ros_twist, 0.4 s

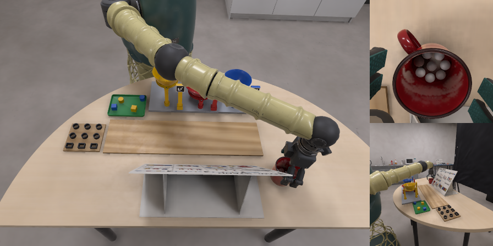R 959 160 73, 0 0 -100, 81 -59 0, 112. Camera 1148 -331 827, -53 24 -81, 36 93 4

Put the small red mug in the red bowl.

twist: {linear: {x: 0.001, y: 0.001, z: -0.016}, angular: {x: 0.00, y: 0.00, z: 0.00}}
gripper: {position: 0.112}
